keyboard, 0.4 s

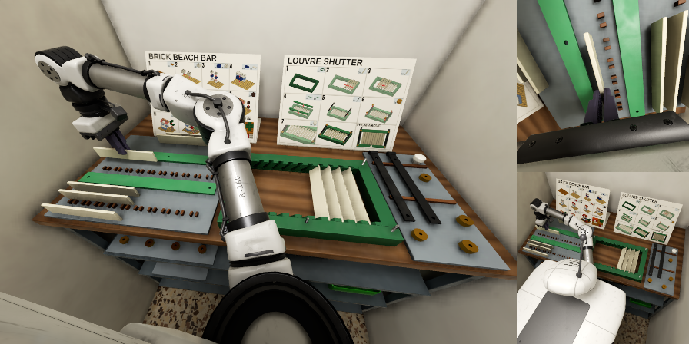R -412 336 423, -1 100 0, -13 0 -99, 6. Base. Camera 1236, 0 72 70, 100 0 0

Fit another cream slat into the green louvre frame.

> d65 r35 s14 k3 e6 x6
